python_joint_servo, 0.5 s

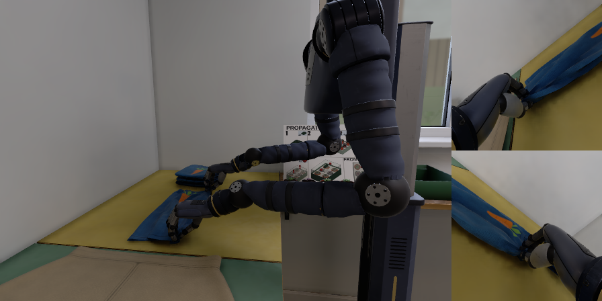R joints -14 14 -16 103 -24 -29 38, 483 -191 837, 43 0 -90, 90 1 43, 0, tips 16 41 124, 24 54 126, 4 51 125, -13 47 122, -28 49 110. L joints -13 15 -21 101 -37 -30 53, 477 170 822, 44 0 -90, -90 -1 -44, 0, tips 16 -43 122, 19 -57 125, 4 -55 125, -12 -51 121, -28 -53 109. Torso joints 825. Base. Camera 203 848 1183, 19 -97 -17, -98 -19 -2
right.servo_j([-0.242, 0.247, -0.271, 1.804, -0.414, -0.504, 0.662])
right.gripper.move(0.000)
right.move_thumb(0.016, 0.041, 0.124)
right.move_index(0.024, 0.054, 0.126)
right.move_middle(0.004, 0.051, 0.125)
right.move_ring(-0.013, 0.047, 0.122)
right.move_little(-0.028, 0.049, 0.110)
left.servo_j([-0.227, 0.255, -0.371, 1.756, -0.648, -0.528, 0.924])
left.gripper.move(0.000)
left.move_thumb(0.016, -0.043, 0.122)
left.move_index(0.019, -0.057, 0.125)
left.move_middle(0.004, -0.055, 0.125)
left.move_ring(-0.012, -0.051, 0.121)
left.move_little(-0.028, -0.053, 0.109)
torso.move(0.825)
base.move(0.000, 0.000, 0.000)

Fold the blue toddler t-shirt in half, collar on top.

right.servo_j([-0.299, 0.210, -0.240, 1.781, -0.475, -0.422, 0.680])
right.move_thumb(0.019, 0.071, 0.107)
right.move_index(0.019, 0.033, 0.117)
right.move_middle(0.005, 0.042, 0.120)
left.servo_j([-0.276, 0.248, -0.358, 1.778, -0.684, -0.510, 0.939])
left.move_thumb(0.019, -0.070, 0.108)
left.move_index(0.020, -0.039, 0.118)
left.move_middle(0.005, -0.047, 0.120)
left.move_little(-0.027, -0.053, 0.109)
